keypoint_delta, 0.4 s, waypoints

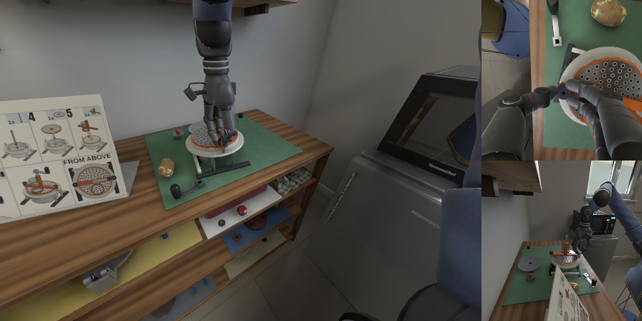R -59 244 432, 0 100 0, -54 0 84, 13, tips 0 -18 175, 15 16 177, -15 19 177. Base. Camera 387, 0 61 79, 100 0 0

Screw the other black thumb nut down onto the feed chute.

R499501501503499493498499506t500496500i500504500m500502500 B500500500
